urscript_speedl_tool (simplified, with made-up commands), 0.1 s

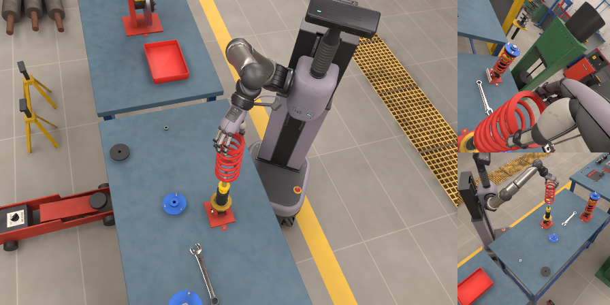R 93 850 588, 9 99 -11, -65 -2 -76, 70, tips 12 -2 105, 17 80 106, 3 83 105, -11 80 103. Base. Camera 1349, 8 83 55, 100 -9 0

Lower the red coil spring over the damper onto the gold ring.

speedl(in_tool([-0.027, -0.005, 0.160, 0.00, 0.00, 0.00]), a=5)
rq_move(80)
set_thumb([0.000, 0.000, 0.000])
set_index([0.000, 0.000, 0.000])
set_middle([0.000, 0.000, 0.000])
set_ring([0.000, 0.000, 0.000])
set_base([0.000, 0.000, 0.00])
